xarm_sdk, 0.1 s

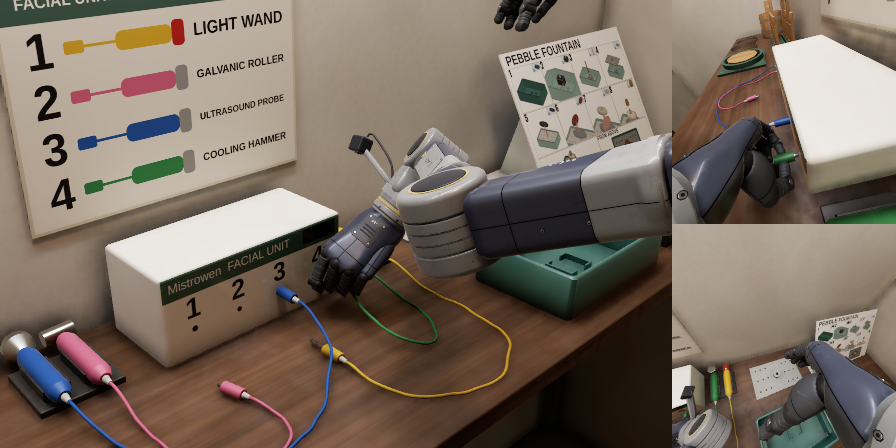R 554 -74 386, 19 37 -91, 74 -66 -12, 96, tips 15 -12 123, 21 106 124, 4 106 125, -13 107 122, -28 104 102. L 636 201 33, 42 5 -91, 16 -99 2, 2, tips 17 -34 106, 18 -57 108, 7 -45 63, -10 -43 56, -22 -42 51. Base. Camera -75 836 572, 67 -61 -42, -68 -74 0
right.set_servo_cartesian([554.2, -73.8, 385.8, -172.6, -23.8, 45.3])
right.set_gripper_position(850)
right.move_thumb(14.9, -12.0, 123.1)
right.move_index(21.1, 105.6, 124.2)
right.move_middle(3.9, 106.3, 125.3)
right.move_ring(-12.6, 106.7, 121.6)
right.move_little(-28.2, 104.4, 102.2)
left.set_servo_cartesian([635.6, 200.9, 33.1, 178.5, -25.0, 9.7])
left.set_gripper_position(17)
left.move_thumb(16.7, -34.0, 105.7)
left.move_index(18.5, -57.3, 107.5)
left.move_middle(6.6, -44.6, 63.2)
left.move_ring(-10.1, -43.0, 56.2)
left.move_little(-22.0, -41.7, 51.2)
base.move(0.0, 0.0, 0.0)

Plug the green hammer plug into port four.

left.set_servo_cartesian([641.8, 200.0, 33.5, 174.6, -24.2, 14.0])
left.set_gripper_position(0)
left.move_thumb(20.0, -54.7, 92.9)
left.move_index(22.9, -36.7, 92.8)
left.move_middle(6.6, -44.7, 63.1)
left.move_ring(-10.0, -42.7, 55.5)
left.move_little(-21.7, -41.6, 51.5)
base.move(0.1, 0.1, 0.0)
